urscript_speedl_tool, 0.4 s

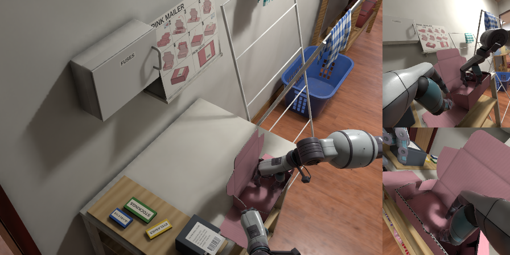R 300 1290 913, -3 100 2, -97 -3 24, 19, tips 21 30 154, 22 86 155, 9 54 93. L 225 1218 711, 16 80 58, 42 48 -77, 8, tips 22 -38 153, 23 -78 155, 9 -55 93. Base. Camera 2094, 0 73 69, 100 0 0

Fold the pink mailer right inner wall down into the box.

speedl(in_tool([0.000, 0.000, 0.000, 0.00, 0.00, 0.00]), a=5) # right
rq_move(202) # right
set_thumb([0.000, 0.000, 0.000]) # right
set_index([0.000, 0.000, 0.000]) # right
set_middle([0.000, 0.000, 0.000]) # right
speedl(in_tool([-0.021, -0.058, 0.041, -0.14, 0.38, -0.91]), a=5) # left
rq_move(238) # left
set_thumb([0.000, 0.000, 0.000]) # left
set_index([0.000, 0.000, 0.000]) # left
set_middle([0.000, 0.000, 0.000]) # left
set_base([0.000, 0.000, 0.000])
